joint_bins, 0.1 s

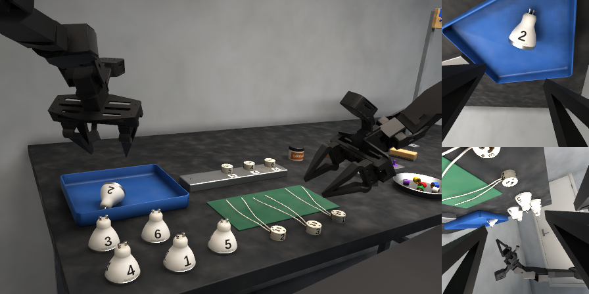R joints 39 2 143 -56 -31 34, 311 -157 104, 30 79 -54, -94 35 -1, 66. L joints 32 35 68 8 47 -14, 571 128 128, 37 -35 -86, 67 75 -1, 66. Camera -93 355 347, 77 -56 -29, -57 -82 6

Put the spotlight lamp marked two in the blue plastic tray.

128 128 128 128 128 128 255 128 128 129 128 127 128 255
